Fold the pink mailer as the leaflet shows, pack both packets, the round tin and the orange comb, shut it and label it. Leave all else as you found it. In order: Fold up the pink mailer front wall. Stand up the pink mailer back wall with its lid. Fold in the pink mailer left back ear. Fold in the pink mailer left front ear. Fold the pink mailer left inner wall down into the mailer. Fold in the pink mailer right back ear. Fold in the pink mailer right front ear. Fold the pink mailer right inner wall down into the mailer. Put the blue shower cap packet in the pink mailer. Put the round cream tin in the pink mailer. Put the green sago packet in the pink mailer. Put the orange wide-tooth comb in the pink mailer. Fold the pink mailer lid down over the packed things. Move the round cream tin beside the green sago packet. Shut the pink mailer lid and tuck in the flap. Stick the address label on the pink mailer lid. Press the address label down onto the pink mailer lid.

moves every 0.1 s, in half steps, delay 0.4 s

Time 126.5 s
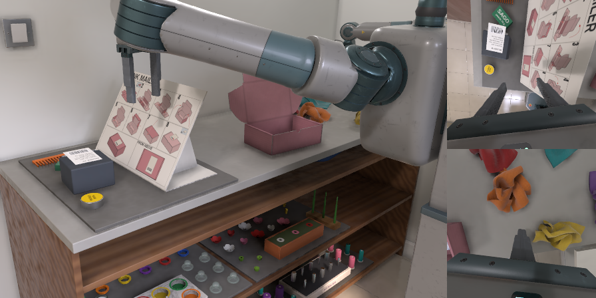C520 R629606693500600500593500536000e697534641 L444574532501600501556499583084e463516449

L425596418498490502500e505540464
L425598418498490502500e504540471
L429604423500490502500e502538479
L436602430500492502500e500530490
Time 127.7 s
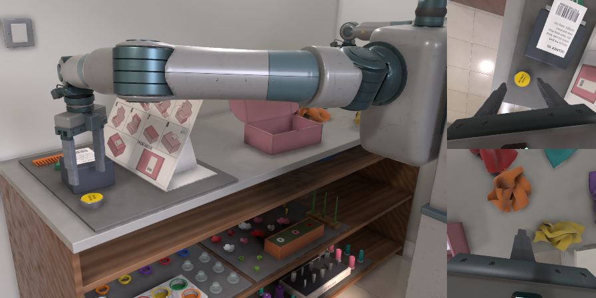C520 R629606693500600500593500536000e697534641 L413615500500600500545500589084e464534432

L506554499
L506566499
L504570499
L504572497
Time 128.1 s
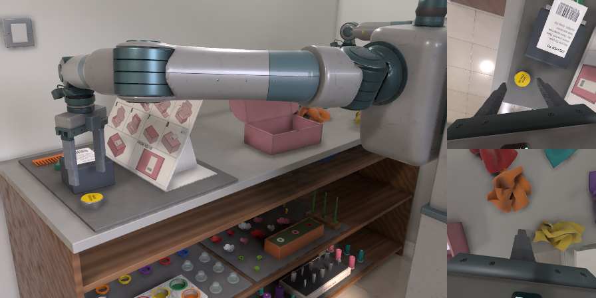C520 R629606693500600500593500536000e697534641 L413615500500600500545500589084e464535432

L502560498
L502538498
hold
hold
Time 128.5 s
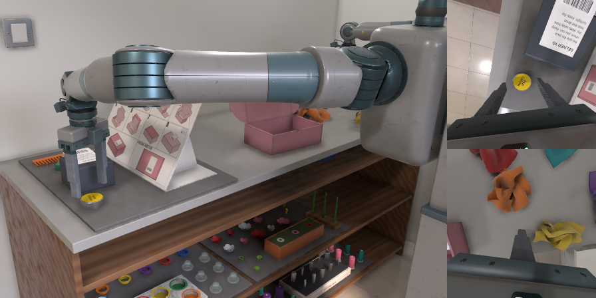C520 R629606693500600500593500536000e697534641 L414625500500600500545500589084e464537433

hold
L502498500500500500497
hold
L502498500500500500497
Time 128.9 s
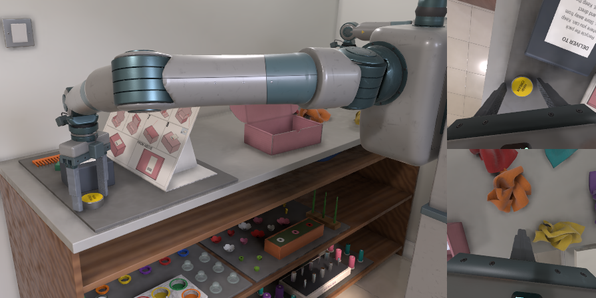C520 R629606693500600500593500536000e697534641 L414633500500600500545500589084e463540434

hold
L502496498500500500497
hold
L502498498500500500497
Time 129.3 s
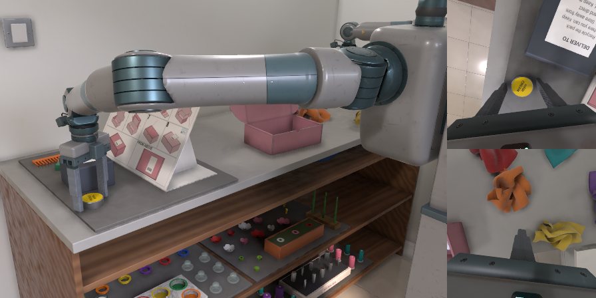C520 R629606693500600500593500536000e697534641 L414633500500600500545500589081e463540434

L502498500
L502498500500500500497
hold
L502498500500500500497
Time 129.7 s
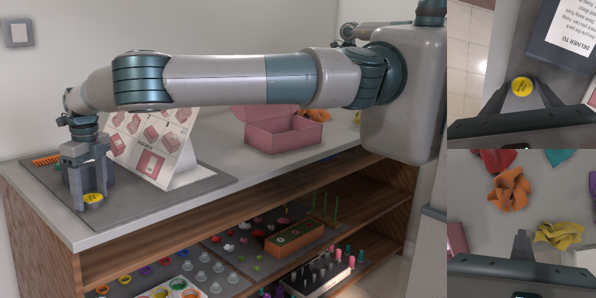C520 R629606693500600500593500536000e697534641 L414633500500600500545500589075e463540434

hold
L502498498500500500497
hold
L502498498500500500497
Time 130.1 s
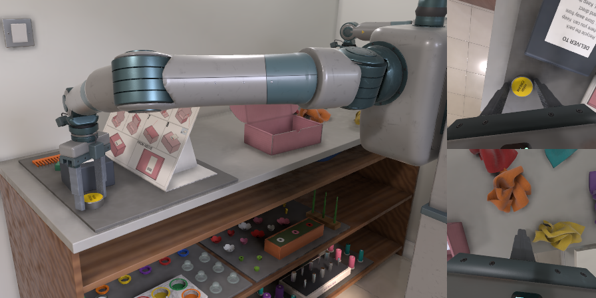C520 R629606693500600500593500536000e697534641 L414633500500600500545500589069e463540434

hold
L502498500500500500497
hold
L502498500500500500497
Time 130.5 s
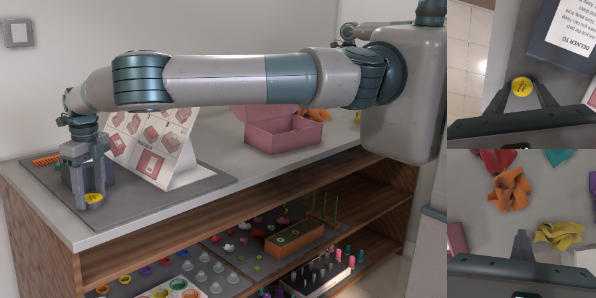C520 R629606693500600500593500536000e697534641 L414633500500600500545500589063e463540434

hold
L502494500
L502480500
L502464500
L502450498e502484498
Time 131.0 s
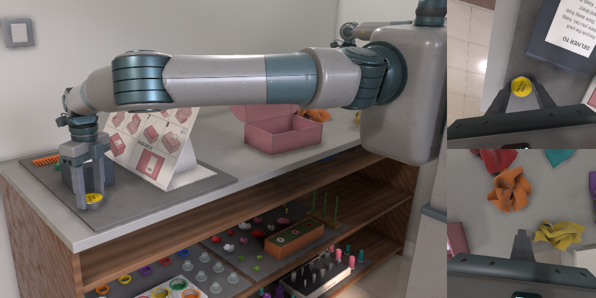C520 R629606693500600500593500536000e697534641 L414633500500600500545500589057e463540435

L502448498e502482498
L502460500
L502476500
hold
hold
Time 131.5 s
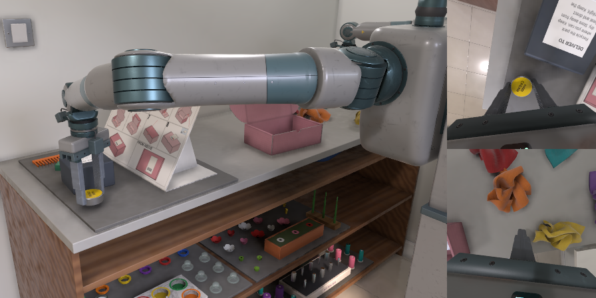C520 R629606693500600500593500536000e697534641 L414629500500600500545500589057e463539434

hold
hold
hold
L504498499
